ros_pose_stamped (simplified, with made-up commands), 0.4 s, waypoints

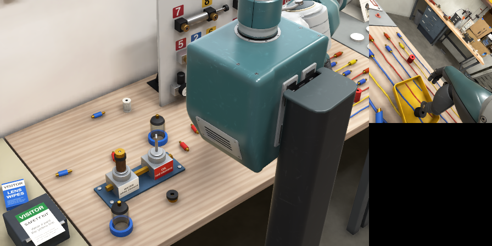R 294 -645 102, -1 1 -100, -98 -20 1, 56, tips 15 11 124, 24 82 125, 6 83 125, -10 41 64, -22 40 58. Base. Camera -480 708 1136, 55 -55 -63, -71 -71 1
pose: {position: {x: 0.2942, y: -0.6452, z: 0.1022}, orientation: {x: 0.774, y: -0.634, z: -0.005, w: 0.001}}
gripper: {position: 0.0564}
thumb: {thumb_x: 0.0152, thumb_y: 0.0110, thumb_z: 0.1243}
index: {index_x: 0.0236, index_y: 0.0823, index_z: 0.1255}
middle: {middle_x: 0.0059, middle_y: 0.0825, middle_z: 0.1249}
ring: {ring_x: -0.0098, ring_y: 0.0409, ring_z: 0.0642}
little: {little_x: -0.0215, little_y: 0.0396, little_z: 0.0580}
base: {forward: 0.0000, left: 0.0000, turn_left: 0.000}

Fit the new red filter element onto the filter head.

pose: {position: {x: 0.2034, y: -0.7625, z: 0.0974}, orientation: {x: 0.909, y: -0.417, z: -0.005, w: -0.001}}
gripper: {position: 0.0566}
thumb: {thumb_x: 0.0153, thumb_y: 0.0116, thumb_z: 0.1243}
index: {index_x: 0.0235, index_y: 0.0825, index_z: 0.1255}
middle: {middle_x: 0.0059, middle_y: 0.0826, middle_z: 0.1249}
ring: {ring_x: -0.0098, ring_y: 0.0398, ring_z: 0.0658}
little: {little_x: -0.0207, little_y: 0.0389, little_z: 0.0592}
base: {forward: 0.0000, left: -0.0002, turn_left: 0.000}
